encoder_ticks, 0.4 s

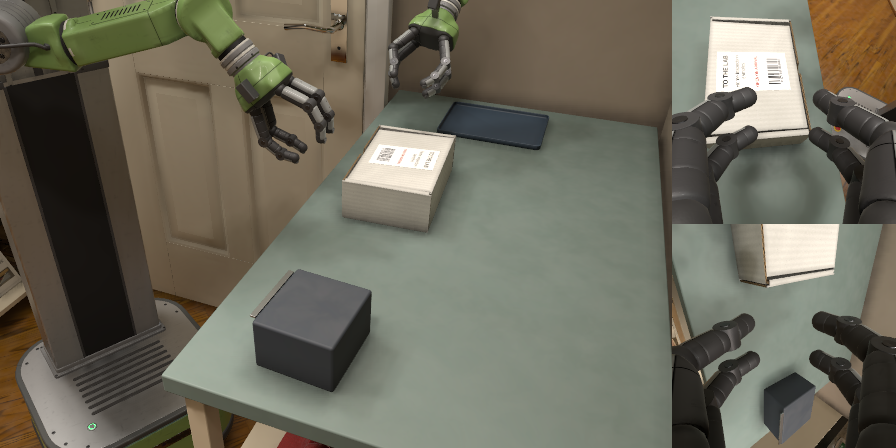R joints -52 -9 83 30 8 -75 41, 497 256 154, 56 38 -74, 62 41 67, 45, tips 18 -31 147, 18 31 147, -18 30 147, -18 -30 147. L joints 62 43 42 1 116 -164 52, 429 537 167, 28 -73 -63, -89 -44 11, 44, tips 19 30 147, 18 -30 147, -18 -31 147, -18 31 147. Torso joints 746. Base. Camera 1243 -262 597, -66 51 -55, 61 79 0
1454,1944,2990,2393,2135,1193,2516,45,18,-31,147,18,31,147,-18,30,147,-18,-30,147,2752,2542,2523,2064,3372,179,2634,44,19,30,147,18,-30,147,-18,-31,147,-18,31,147,746,0,0,2048

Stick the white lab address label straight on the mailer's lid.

1455,1943,2990,2394,2134,1193,2516,45,18,-31,146,18,31,147,-18,31,147,-18,-30,147,2769,2617,2435,2066,3360,174,2614,45,19,31,147,18,-30,147,-18,-32,147,-18,31,147,746,0,0,2048
